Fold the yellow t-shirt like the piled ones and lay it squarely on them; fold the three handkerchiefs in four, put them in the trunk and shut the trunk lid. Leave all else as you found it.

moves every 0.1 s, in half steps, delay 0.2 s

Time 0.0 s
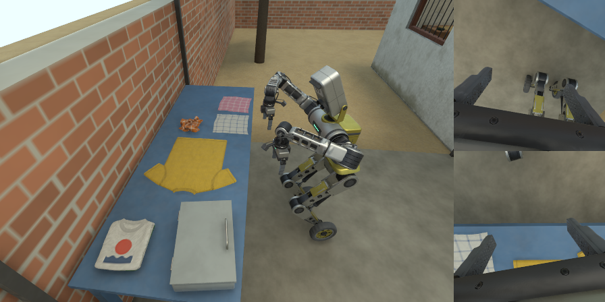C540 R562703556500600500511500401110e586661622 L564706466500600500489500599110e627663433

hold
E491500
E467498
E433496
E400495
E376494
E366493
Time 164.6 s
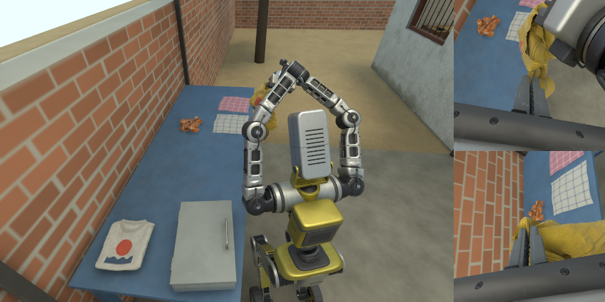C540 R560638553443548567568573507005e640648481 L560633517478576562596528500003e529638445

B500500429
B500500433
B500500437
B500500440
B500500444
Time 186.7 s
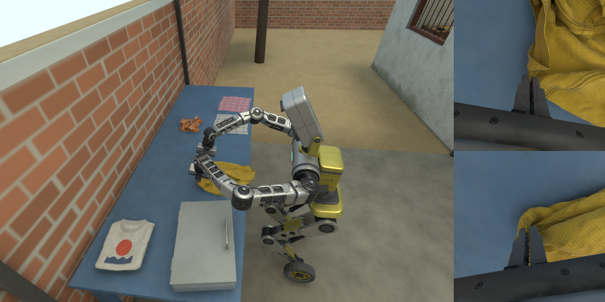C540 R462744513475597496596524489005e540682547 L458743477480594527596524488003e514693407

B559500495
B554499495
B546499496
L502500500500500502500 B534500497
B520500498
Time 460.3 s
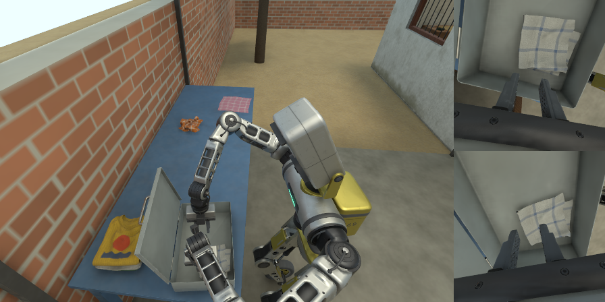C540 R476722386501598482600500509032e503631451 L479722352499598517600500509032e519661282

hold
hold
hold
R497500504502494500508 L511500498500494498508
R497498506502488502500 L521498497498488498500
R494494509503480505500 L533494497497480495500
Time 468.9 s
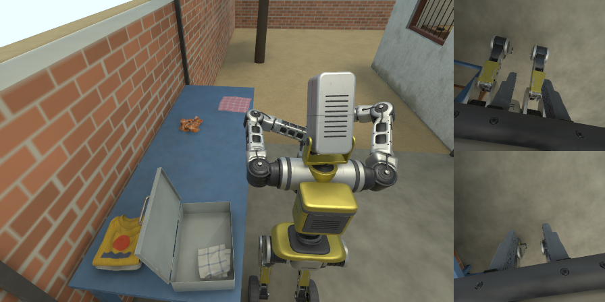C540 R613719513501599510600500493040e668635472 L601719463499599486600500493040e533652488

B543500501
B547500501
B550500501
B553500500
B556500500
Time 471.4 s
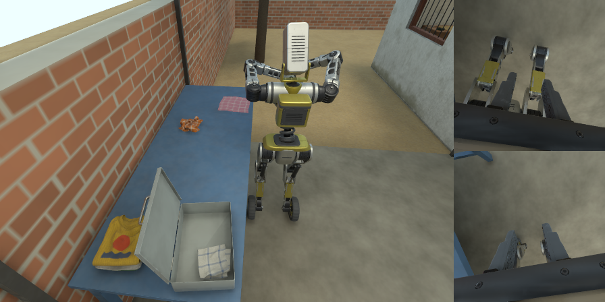C540 R622719685501599510600500495040e677635644 L610719635499599486600500495040e542652659

B569500501
R500500500 B568500500
B566500500
B564500501
B561501501
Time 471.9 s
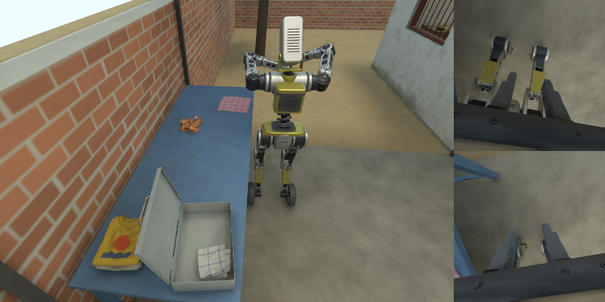C540 R623719724501599510600500495040e679635683 L612719673499599486600500495040e543652697

B559501501
B556500500
B553499500
B550500500
B547500501
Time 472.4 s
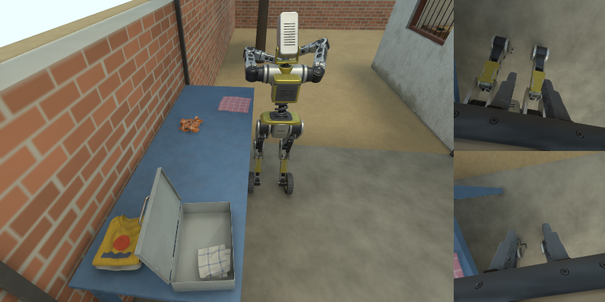C540 R624719757501599510600500495040e680635716 L613719706500599486600500495040e545652730

B544500501
B540500501
B536500500
B532500500
B529500500
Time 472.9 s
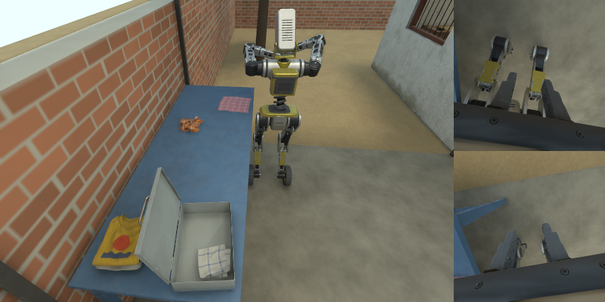C540 R626719782501599510600500495040e681635741 L615719731500599486600500495040e546652755

B525500500
B521500500
B516500500
B512500501
B508500501
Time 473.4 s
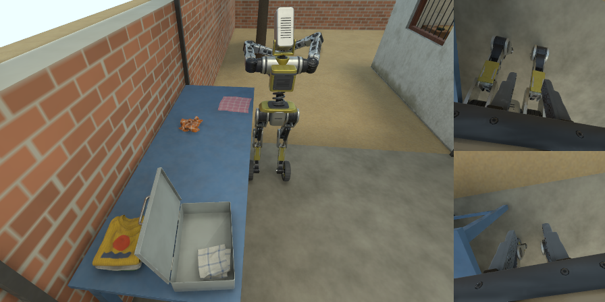C540 R626719797501599510600500495040e682635756 L615719746500599486600500495040e546652770

B505500500
B502500501
B500500506
B499500513
B500500520
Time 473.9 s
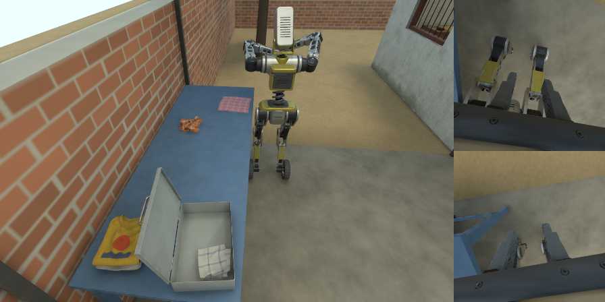C540 R626719801501599510600500496040e682635760 L615719750500599486600500496040e546652774

B500500527
B500500533
R498500500 B500500539
B500500545
B500500550
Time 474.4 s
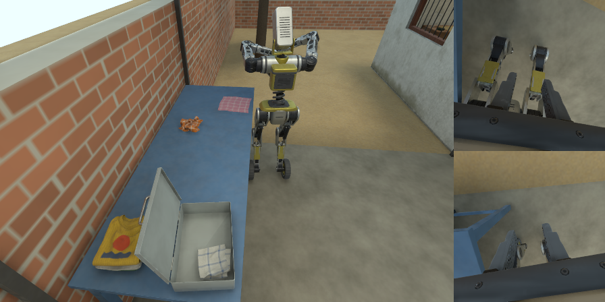C540 R617719802500599510600500504040e675635766 L610719751501599486600500504040e539652769

L498500500 B500500555
B500500560
R498500499 B500500565
B500500570
B500500573
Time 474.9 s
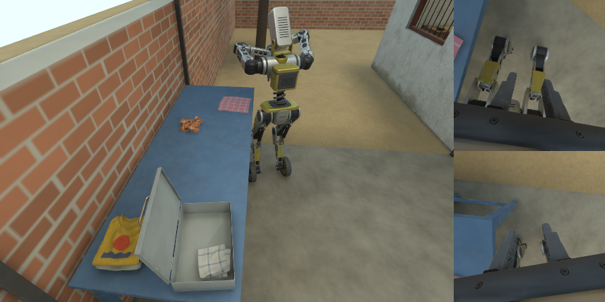C540 R593719802498599510597500523040e658635779 L597719751503599486597500523040e524652755

B500500576
L500500500500498500500 B500500579
B500500581
R500500500500498500500 B500500583
B500500584
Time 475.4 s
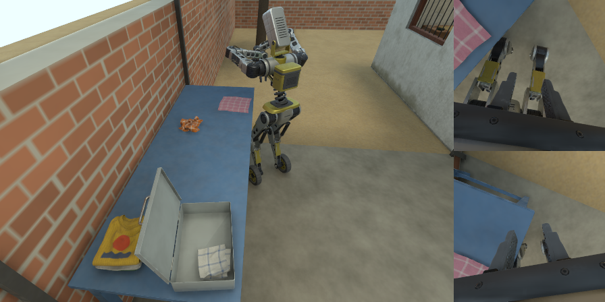C540 R561719795495599509587500549040e630635791 L579719747507599488587500550040e508652730

B500500585
B500500585
B500500585
B500500585
B500500583
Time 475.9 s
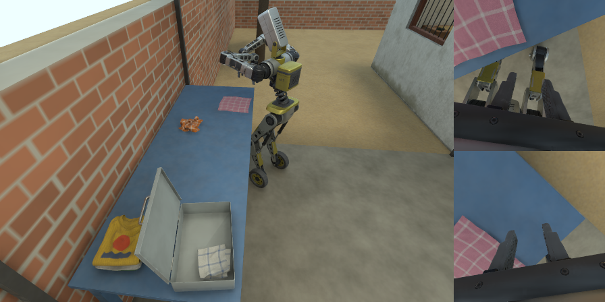C540 R529719777493600507567500574040e595635794 L561719736511599491567500575040e498652698

B500500581
B500500579
B500500576
B500500572
B500500568
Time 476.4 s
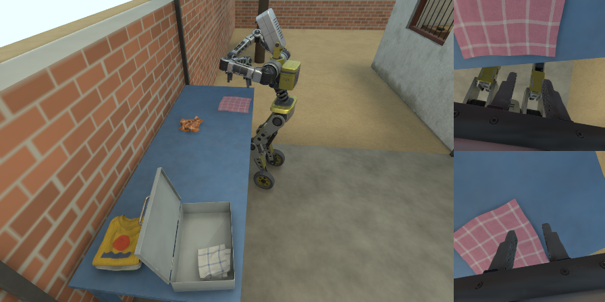C540 R504719750491600504541500591040e562635786 L547719721513599495541500591040e499652666

B500500565
B500500560
B500500555
B500500550
B500500544
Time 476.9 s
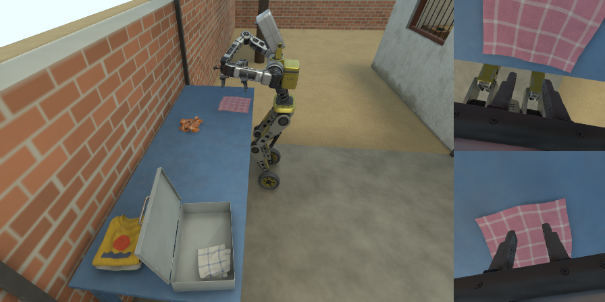C540 R491719723490599502516500599040e538635773 L540719706514599498516500599040e507652640

B500500538
R500500502 B500500532
B500500526
L500500502500502500500 B500500519
B500500513
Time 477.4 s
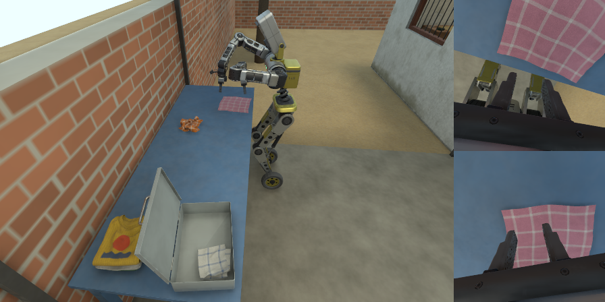C540 R486719705490599500500500600040e525635762 L537719696514599500500500600040e516652626

R500500502
R500500502500502502500
hold
R500500500500500500500
hold
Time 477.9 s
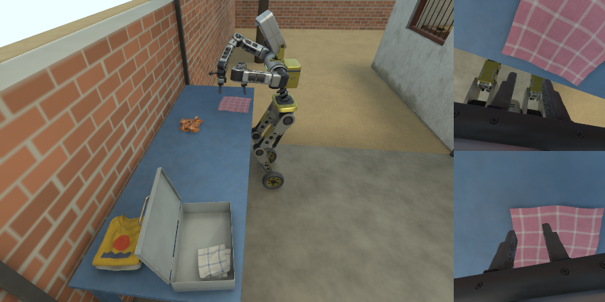C540 R486719700489599500497500600040e522635759 L537719693514599501497500600040e518652623

hold
R501512506500502500500 L503512504500502500500
R500524514500504500500 L507524511500504500500
R501540522500508500500 L512540518500508500500
R503550529500510502500 L513550522500510502500
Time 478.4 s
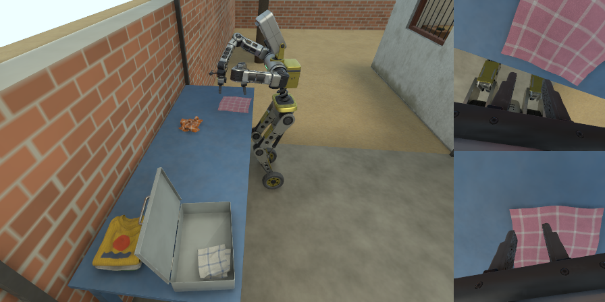C540 R486720701489599500497500600040e522635759 L537720693514599501498500600040e518652623

R502560532500512502500e493540523 L517560524500512502500
R502564536500514500500e494550532 L519564528500512502500
R503568539500514500500e496558534 L520568531500514500500
R503566539500512502500e498554530 L519568528500514500500
R502562534500512502500e502552531 L517562526502512502500
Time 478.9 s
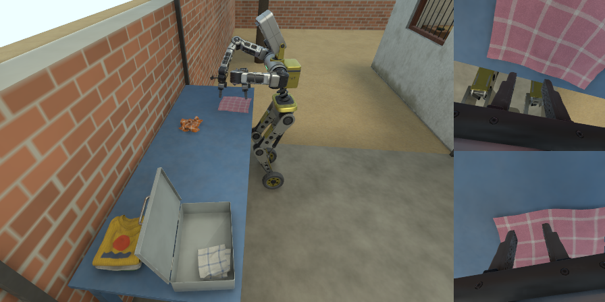C540 R486734709489599501507500600040e520643764 L541734700513599499507500600040e517660633

R502556531500512502500e503548525 L515554524502510502500
R501542524500508500500 L514542520500508500500
R500530518500506500500 L508532513500506500500
R501524508 L503526504
R502522502 L502520500
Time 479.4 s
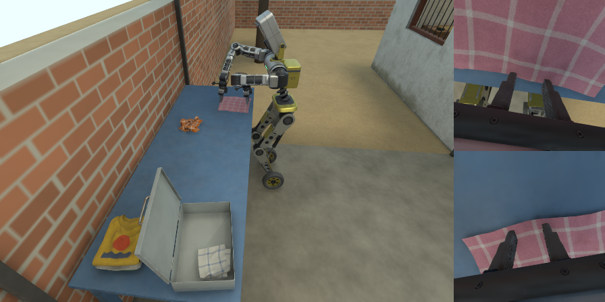C540 R487750717488599502518500598040e521656771 L545749706512599498518500598040e519670643

R500518500 L500516500
R498512500e500518502 L500512500
L500506500
hold
R500504500
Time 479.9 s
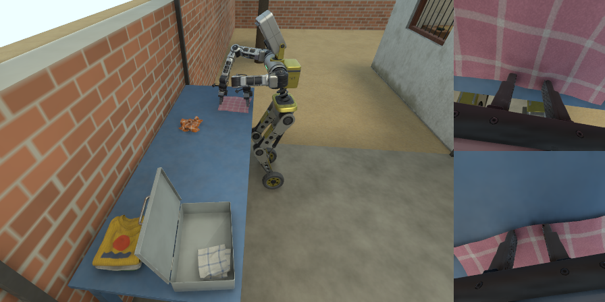C540 R487755718488599502519500598040e520660771 L546755707512599498519500598040e519673644

hold
R500504500500500500490 L500504500500500500490
R500504500500500500490 L500504500500500500490
R500504500500500500490 L500502500500500500490
R502504500500500500490 L500502500500500500490
R502504502500500500490 L500502500500500500490
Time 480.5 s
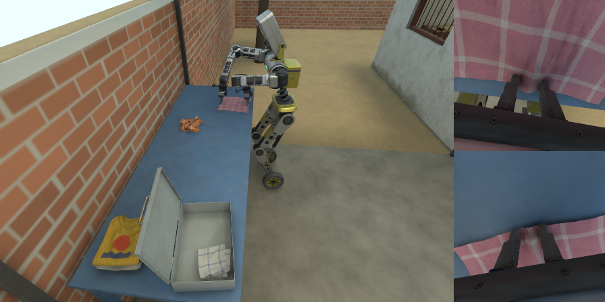C540 R487755718488599502519500598030e520661771 L546755707512599498519500598030e519673645

R500504502500500500490 L500502500500500500490
R500504502500500500495 L500502500500500500491
R500504502500500500495 L500502498498500498495
L500502498498500498495
L500504500500500500500
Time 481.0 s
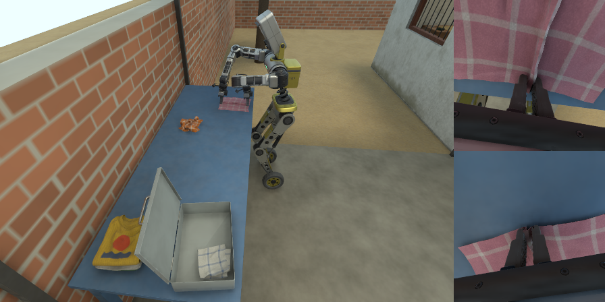C540 R487755718488599502519500598004e520661771 L546755707511599498519500598010e519673645

hold
hold
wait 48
R500492502 L500490498
R500478502 L502478498
R498462498 L500464502
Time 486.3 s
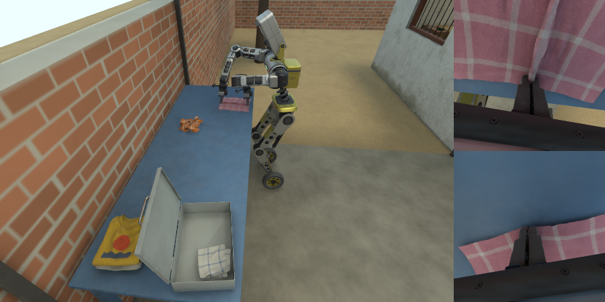C540 R487755718487599502519501598003e521661771 L546755707512599498519500598002e519673645

R498452498500498500500 L500454502500498500500
R497448496500496498500 L500446504500496500500e497468496
R495444495500494500500 L497444506500494500500e498466500
R493442495502492500500 L497444508500492500500e498466500
R493444493500490500500 L495444511498490498500
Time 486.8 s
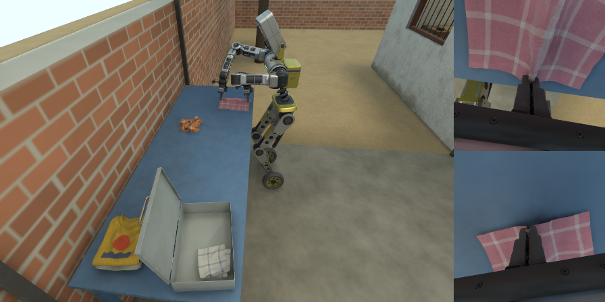C540 R486745718488599502517500598003e522655773 L546745708512599498517500598002e519667643

R487446490500488500500 L489444521500488498500
R481448494500484500500 L484448528500484500500
R479450491500480500500 L482452532500480500500
R479458493500480500500 L480458534500480500500
R483468494500484500500 L482468530500484500500
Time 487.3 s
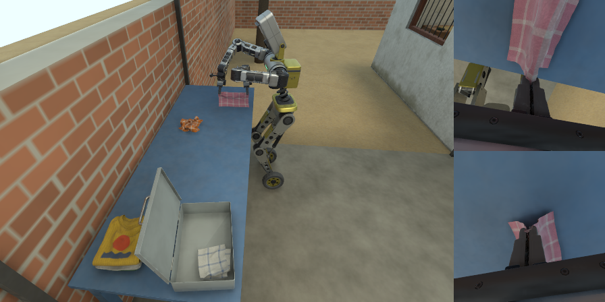C540 R483729716488599501507500600003e523649774 L544729712512599499507500600002e519660644

R487478494500488500500 L487478523500488500500
R494488497 L493488511
R498496500500498500500 L498496504
hold
hold
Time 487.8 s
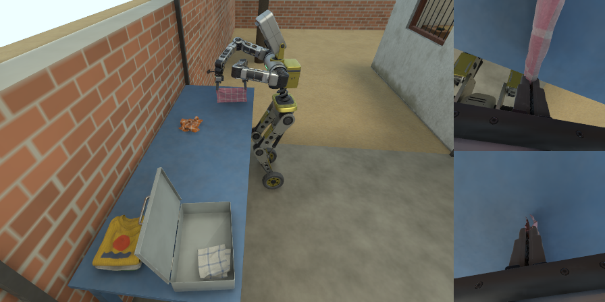C540 R479722715488599499494500600003e524646773 L540722719513599501494500600002e520657648

hold
hold
hold
hold
hold
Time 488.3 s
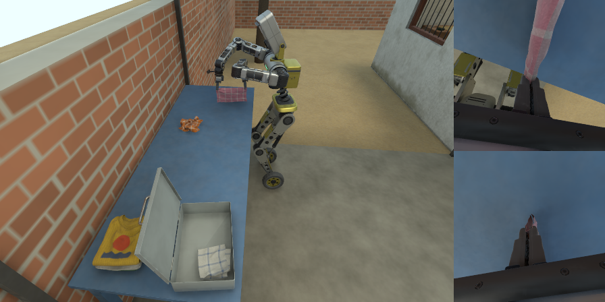C540 R479721715488599499493500600003e524646773 L540721719512599501494500600002e520657648

hold
hold
hold
hold
hold
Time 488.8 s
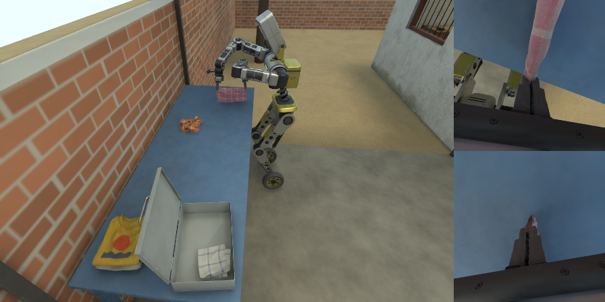C540 R479722715488599499494500600003e524646773 L540722719512599501494500600002e520657648

hold
hold
R499504492 L501504492
R500508484 L500508484
R501512474e489500476 L501512474500498500500
R500514466e486500468 L502516466
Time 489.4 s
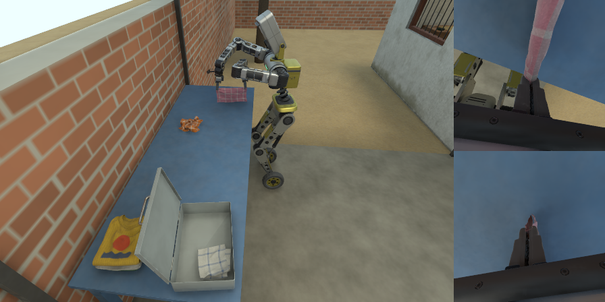C540 R479722714488599499494500600003e523646773 L540722718512599501494500600002e520657647

R501518462 L501520460
R501524458 L501522458
R501526458 L501526460e494502463
R501528458 L501528460
R501528460 L501528460
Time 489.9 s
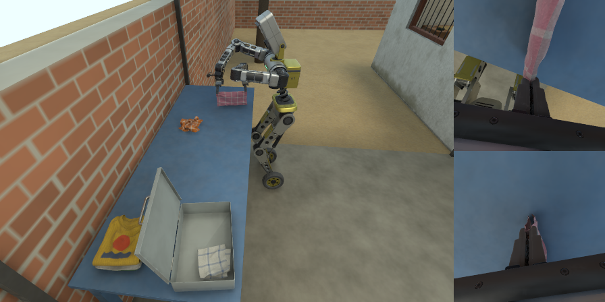C540 R480726705488599499494500600003e520648765 L540726709512599501493500600002e518658639

R501530460 L503528460
R501528460 L501528460
R501528460502500502500 L501528460
R501526460504500502500 L501528458502500498500
R503526458504500502500 L503528458504500497500
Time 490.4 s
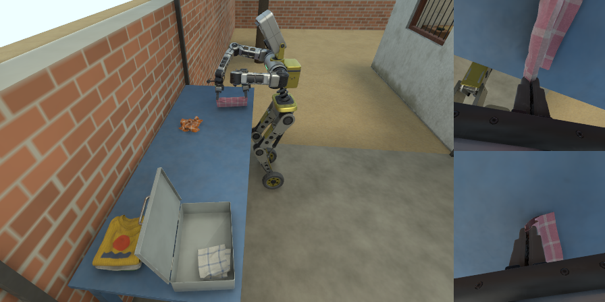C540 R480734694488599499494500600003e516653755 L540734698512599501493500600002e517660630

R501526458504500502500 L503526458506500497500
R501528460504500502500 L501526460
R501526460506500503500 L501526460504500498500
R501524458506500503500 L501526458506500499500e510508449
R501524456506500503500 L501524456506500499500e512504449
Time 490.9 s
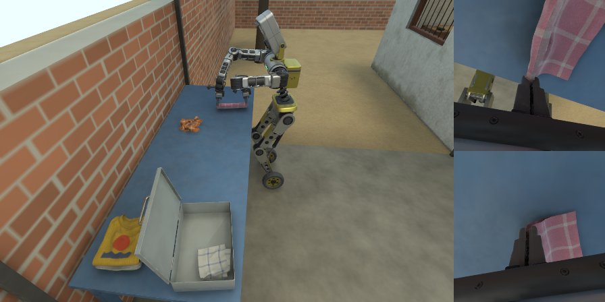C540 R480741683486599503494496600003e514658742 L541741687514599505493496600002e518665617

R501524458505500505500 L501522456506500499500
R501522458505498505500 L501522458506500499500
R501522456508498503500 L501522456506502497500
R502520454508500503500 L502520454508500497500
R502514454508500503500 L502514454508500499500
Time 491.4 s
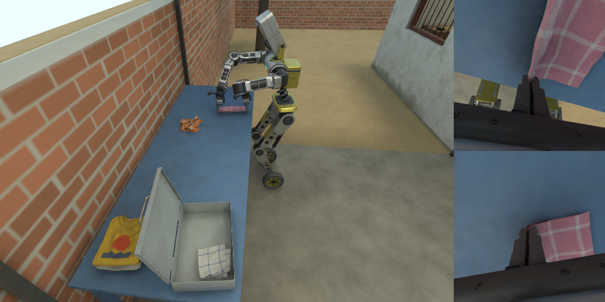C540 R481748671483598508493491599003e515664727 L541748675515598511493490599002e522667603

R501508456506500503500 L501510458506500501500
R501506460504500502500 L501506462504500500500
R500504470504500500500 L502504468504500498500
R501502478e514522471 L501500478
L501500488
